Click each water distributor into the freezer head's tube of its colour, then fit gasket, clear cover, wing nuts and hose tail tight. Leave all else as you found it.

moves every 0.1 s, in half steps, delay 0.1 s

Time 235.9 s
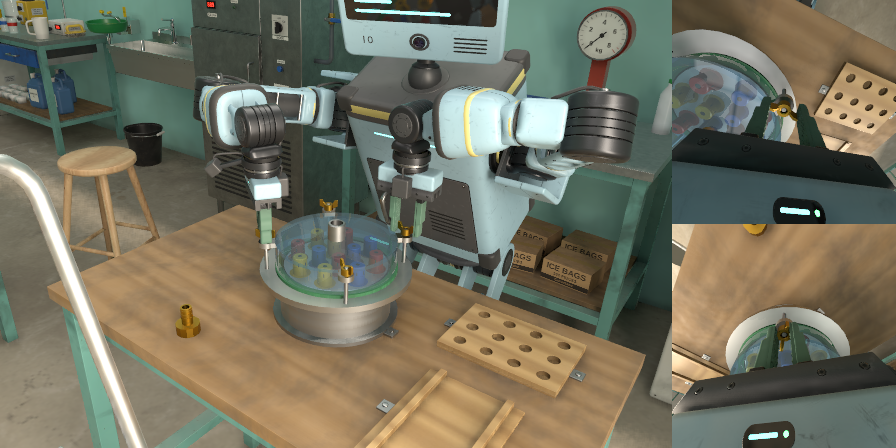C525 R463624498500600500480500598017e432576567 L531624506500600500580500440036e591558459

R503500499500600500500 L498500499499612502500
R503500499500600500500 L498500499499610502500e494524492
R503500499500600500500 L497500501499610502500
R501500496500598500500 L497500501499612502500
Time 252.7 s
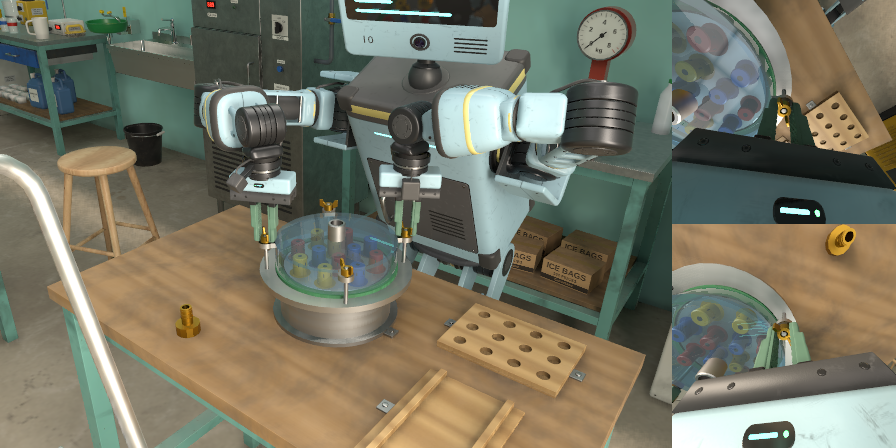C525 R463624498500600500404500527017e431579566 L531625506500600500599500486017e591555460

R503500499500600500500 L496500501499608502500e495526488
R503500499500602500500 L496500501499608502500
R503500499501602498500 L496500501499606502500
R503500499501600498500 L496500501501606503500e496520494
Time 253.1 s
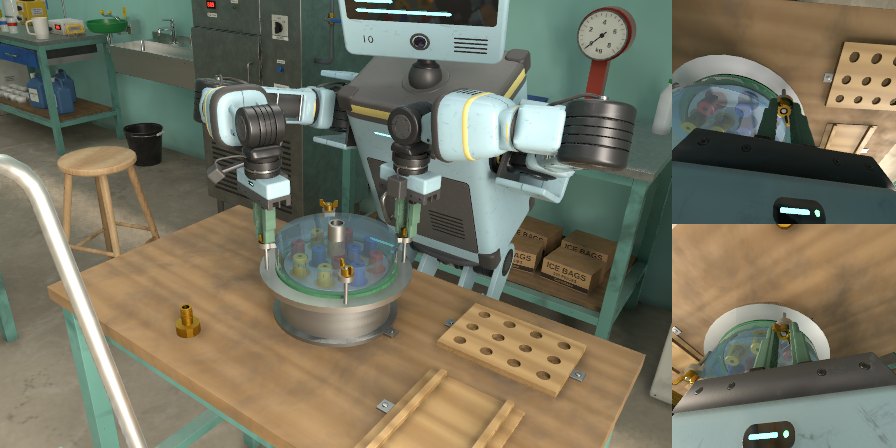C525 R463624498500600500447500585017e431577567 L531625506501600500560499420017e590561458

R503500499500600500500e501488503 L496500501501608503500
R503500499500600500500 L496500501501608503500
R503500499500600500500 L496500501501608503500
R503500499500600500500e502486501 L495500503501608503500
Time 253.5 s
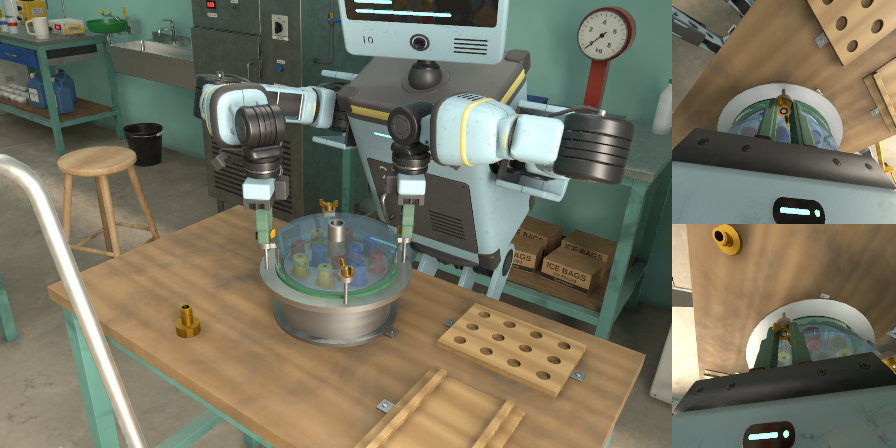C525 R463624498500600500519500598017e432575567 L531625506501600499486499401017e589566456

R503500499500600500500 L495500503501606503500
R503500497498600499500 L495500503501606503500e496522494
R503500497498600499500 L495500503501608503500
R503500497498600499500 L497500503501608503500e497522495
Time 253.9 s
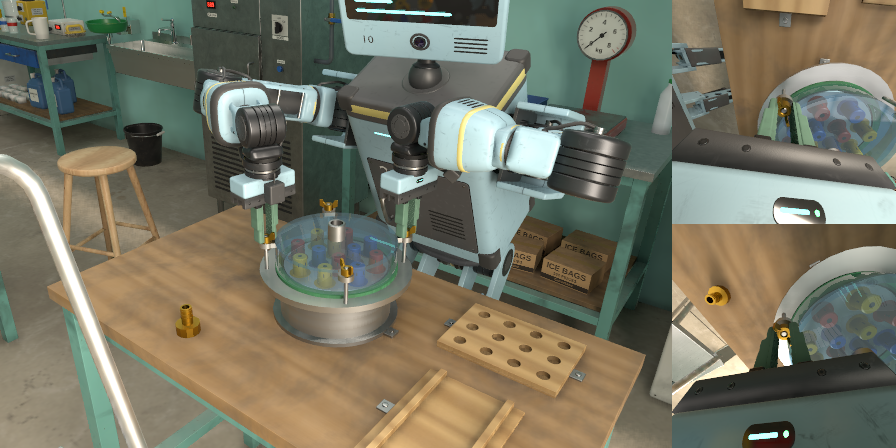C525 R463624498500600501580500560017e432573567 L531625506501600499420500440017e588571455

R501500496498600499500 L497502503501608503500
R501500498500600500500e504484501 L497502503501608503500e496520494
R501500498500602500500 L497502503502608501500
R501500498500604500500 L497502503502608501500
